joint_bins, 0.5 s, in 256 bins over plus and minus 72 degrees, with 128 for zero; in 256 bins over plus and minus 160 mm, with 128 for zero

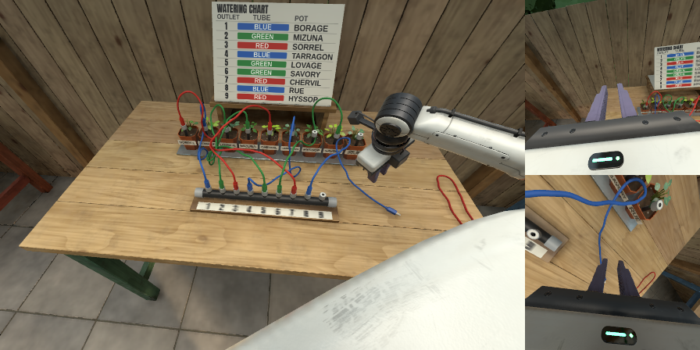R joints 5 74 -13 119 49 -99 23, 369 -498 107, 10 -39 -91, 10 -91 40, 24. L joints 95 50 -66 87 -104 51 -165, 700 217 505, 85 -39 -36, -42 -91 0, 24. Torso joints 404. Base. Head -25 49. Camera 140 -33 570, 59 -28 -76, -43 -90 0

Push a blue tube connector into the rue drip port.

150 122 110 92 155 117 69 126 128 128 128 128 128 128 128 48 128 128 128 128 128 128
